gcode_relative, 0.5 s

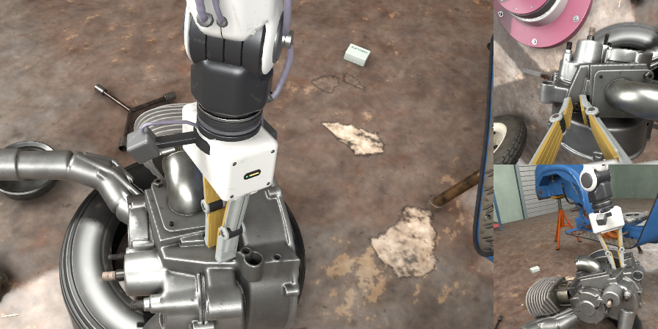R 321 -315 324, -21 -2 -98, 87 45 -19, 17. Camera 24 -275 871, 60 -11 -79, -4 -99 10

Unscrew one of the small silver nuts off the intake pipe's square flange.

G91 G1 X3.0 Y13.7 Z19.3 A-0.3 B0.6 C-0.8 S18.0
